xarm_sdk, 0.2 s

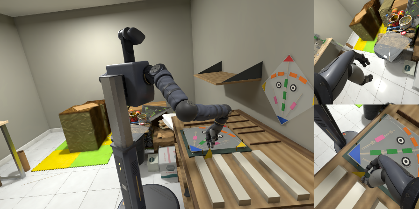R 147 -489 913, -52 -16 -84, 48 76 -44, 6, tips 15 31 124, 16 62 125, 6 43 74, -10 40 66, -21 39 60. L 400 439 1064, 0 0 -100, 0 -100 0, 33, tips 15 -23 125, 24 -71 126, 6 -71 125, -10 -40 66, -21 -39 59. Base. Camera -640 -823 1427, 71 65 -27, 65 -76 -11
right.set_servo_cartesian([147.0, -488.9, 913.3, -152.1, -18.6, 138.4])
right.set_gripper_position(56)
right.move_thumb(15.1, 31.3, 124.2)
right.move_index(15.6, 61.9, 125.3)
right.move_middle(6.5, 43.4, 74.2)
right.move_ring(-10.0, 40.1, 65.9)
right.move_little(-21.3, 38.9, 59.7)
left.set_servo_cartesian([400.1, 439.2, 1063.9, -179.9, -0.1, 0.1])
left.set_gripper_position(288)
left.move_thumb(14.5, -23.0, 124.6)
left.move_index(23.8, -70.5, 125.7)
left.move_middle(6.5, -70.6, 125.3)
left.move_ring(-9.7, -40.1, 66.4)
left.move_little(-21.0, -39.4, 59.2)
base.move(0.0, 0.0, 0.0)

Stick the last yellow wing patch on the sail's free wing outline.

right.set_servo_cartesian([146.4, -489.1, 917.5, -151.7, -16.6, 139.5])
right.set_gripper_position(59)
right.move_thumb(14.6, 31.0, 123.7)
right.move_index(14.6, 61.8, 125.0)
right.move_middle(6.2, 43.5, 74.8)
right.move_ring(-10.0, 40.2, 65.8)
right.move_little(-21.0, 38.9, 60.3)
left.set_servo_cartesian([399.9, 439.1, 1064.0, -179.9, -0.1, 0.1])
left.set_gripper_position(289)
left.move_thumb(14.7, -23.1, 124.6)
left.move_index(23.9, -70.5, 125.7)
left.move_middle(6.5, -70.2, 125.4)
left.move_ring(-9.8, -40.0, 66.1)
left.move_little(-20.8, -39.3, 59.2)
